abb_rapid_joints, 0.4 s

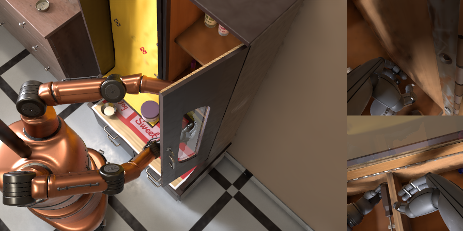R joints -1 100 25 57 144 69 -53, 668 129 910, 42 47 78, 88 0 -48, 13, tips 12 27 104, 18 52 105, 3 52 105, -11 53 103. L joints 4 75 26 25 121 -40 -124, 797 164 965, 28 -35 -89, -84 -54 -5, 7, tips 15 -25 91, 15 -54 92, 6 -36 62, -8 -34 56. Torso joints 89. Camera 537 -463 2425, 3 39 -92, 100 -1 3
T_ROB_R: MoveAbsJ [-1.0,100.4,25.2,56.5,143.7,69.1,-52.7], vmax, fine, tool0;
T_ROB_R: g_MoveTo 12.8;
T_ROB_R: Set_thumb [12.3,26.9,104.3];
T_ROB_R: Set_index [17.7,52.2,105.3];
T_ROB_R: Set_middle [3.4,52.3,105.5];
T_ROB_R: Set_ring [-10.5,53.1,102.5];
T_ROB_L: MoveAbsJ [4.5,74.9,25.8,24.9,121.4,-39.6,-123.8], vmax, fine, tool0;
T_ROB_L: g_MoveTo 7.0;
T_ROB_L: Set_thumb [14.6,-25.4,90.5];
T_ROB_L: Set_index [14.6,-53.6,91.7];
T_ROB_L: Set_middle [5.7,-36.5,62.5];
T_ROB_L: Set_ring [-8.4,-33.5,55.6];
Set_torso [88.6];

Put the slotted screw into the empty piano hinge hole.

T_ROB_R: Set_thumb [12.2,26.5,104.6];
T_ROB_R: Set_index [17.6,51.8,105.5];
T_ROB_R: Set_ring [-10.5,53.0,102.6];
T_ROB_L: MoveAbsJ [4.7,76.6,25.5,24.5,120.5,-37.8,-123.1], vmax, fine, tool0;
T_ROB_L: g_MoveTo 7.2;
T_ROB_L: Set_thumb [14.4,-25.6,90.9];
T_ROB_L: Set_index [15.1,-52.8,91.9];
T_ROB_L: Set_middle [5.6,-36.5,62.6];
T_ROB_L: Set_ring [-8.4,-33.5,55.0];
